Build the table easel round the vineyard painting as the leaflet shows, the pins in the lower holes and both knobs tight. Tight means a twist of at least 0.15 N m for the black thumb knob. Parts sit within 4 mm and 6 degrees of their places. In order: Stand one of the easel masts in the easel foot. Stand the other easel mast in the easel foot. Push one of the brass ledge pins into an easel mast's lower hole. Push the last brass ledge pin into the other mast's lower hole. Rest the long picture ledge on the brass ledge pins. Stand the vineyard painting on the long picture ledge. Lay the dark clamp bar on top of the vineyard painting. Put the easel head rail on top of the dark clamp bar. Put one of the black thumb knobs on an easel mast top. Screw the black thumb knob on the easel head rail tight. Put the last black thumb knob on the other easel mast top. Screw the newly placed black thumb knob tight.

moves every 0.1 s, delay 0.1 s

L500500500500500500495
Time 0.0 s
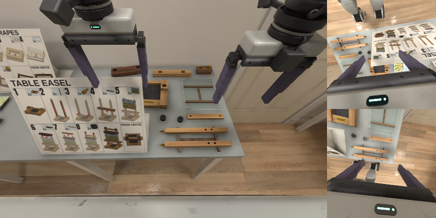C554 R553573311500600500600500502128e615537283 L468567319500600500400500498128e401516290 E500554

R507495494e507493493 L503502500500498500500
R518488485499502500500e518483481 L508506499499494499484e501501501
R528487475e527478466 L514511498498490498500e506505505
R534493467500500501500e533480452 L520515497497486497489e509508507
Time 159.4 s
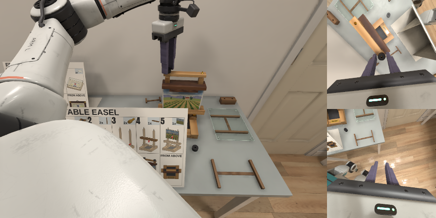C543 R591561237513594532593500463028e611531155 L502565376500600500474500404036e438516341 E546543

L500500500500448500500
L500500500500448500500
L500500500500448500500e499495498
L500500500500448500500
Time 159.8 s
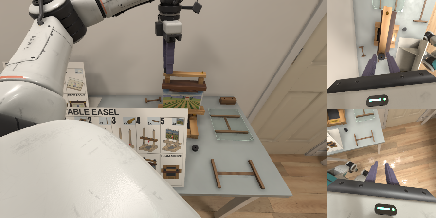C543 R591561237513594532593500463028e611531155 L502565376500600500549500413036e438515341 E546543

L500499500500448500500
L500500500500448500500
L499500500500448500500
L500500500500448500500e499496498
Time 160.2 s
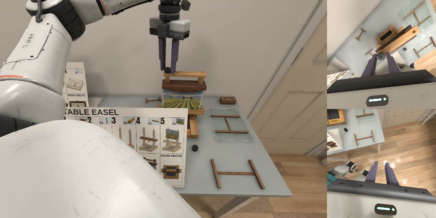C543 R591561237513594532593500463028e611531155 L502565376500600500596500474036e438514340 E546543

L500500500500448500500
L500500500500449500500
L500500500500449500500
L500500500500448500500
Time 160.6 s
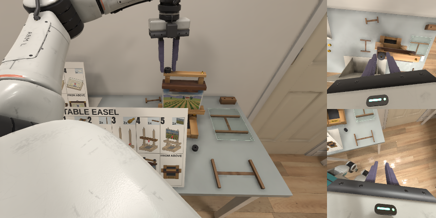C543 R591561237513594532593500463028e611531155 L502565376500600500587500549036e438513340 E546543

L500500500500448500500e500494498
L500500500500448500500
L500500500500448500500
L500500499499448500500
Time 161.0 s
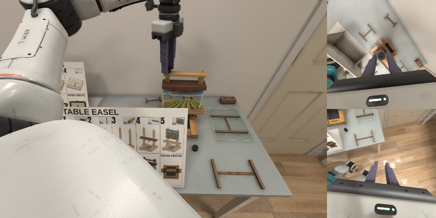C543 R591561237513594532593500463028e611531155 L502565376500600500536500593036e438511339 E546543

L500500500499456500500
L500501500500470500500
L500501500500484500500
L500500500500494500500
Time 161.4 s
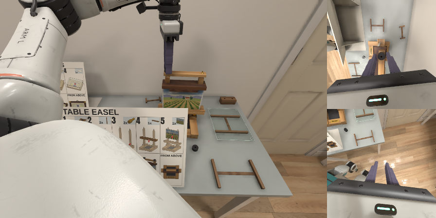C543 R591561237513594532593500463028e611531155 L502565375500600500481500598036e438511339 E546543

hold
L500500500500500500500
L500500500500500500464
hold
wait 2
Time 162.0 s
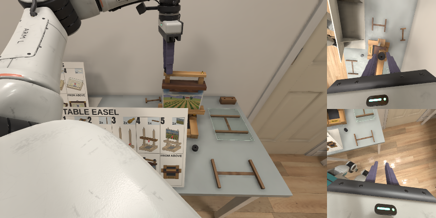C543 R591561237513594532593500463028e611531155 L502565376500600500478501597036e438511339 E546543

hold
hold
L500500500500509500500
L500500500500524500500e501498500
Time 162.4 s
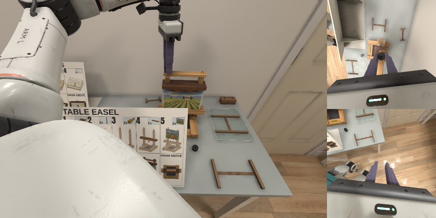C543 R591561237513594532593500463028e611531155 L502565376500600500479500598026e438511339 E546543

L500500500500538500500
L500500500500547500500
L500500500500552500500
L500500500500554500500
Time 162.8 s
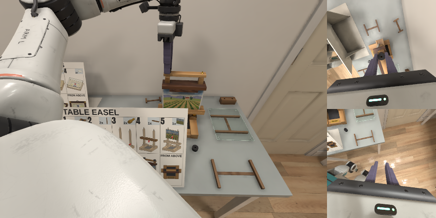C543 R591561237513594532593500463028e611531155 L502565375500600499547501588026e438512340 E546543

L500500500501555500500
L500500500500555500500e499501500
L500500500500554499500
L501500500500554499500
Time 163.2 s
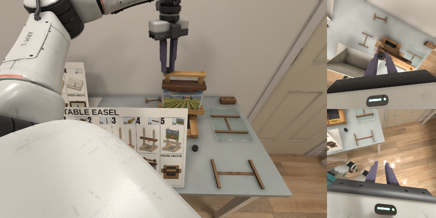C543 R591561237513594532593500463028e611531155 L502565375499600500597501525026e438513340 E546543

L501500500500554499500
L501500501500554499500
L500500500500555499500e498501500
L500500500500555499500
